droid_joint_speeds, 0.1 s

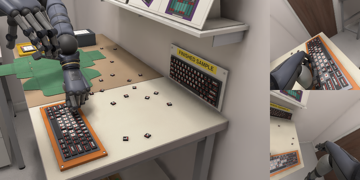R joints 110 13 -81 97 -106 97 -99, 517 34 312, 0 0 -100, 100 0 0, 96, tips 15 -12 123, 21 106 124, 4 106 125, -13 107 122, -28 104 102. L joints 91 70 -114 118 81 -32 11, 459 219 26, -9 -11 -99, -76 65 -1, 4, tips 18 -32 107, 18 -59 108, 7 -45 65, -10 -42 58, -22 -41 52. Torso joints 681. Base. Camera 891 -382 485, -29 83 -47, 95 32 0

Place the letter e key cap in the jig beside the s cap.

[0.00, 0.01, 0.00, 0.00, 0.00, -0.01, -0.01, 0.00, 0.000, 0.000, 0.000, 0.000, 0.000, 0.000, 0.000, 0.000, 0.000, 0.000, 0.000, 0.000, 0.000, 0.000, 0.000, 0.00, -0.05, 0.00, -0.01, 0.00, -0.03, -0.02, 1.00, 0.000, 0.000, 0.000, 0.000, 0.000, 0.000, 0.000, 0.000, 0.000, 0.000, 0.000, 0.000, 0.000, 0.000, 0.000, 0.000, 0.000, 0.000, 0.00]
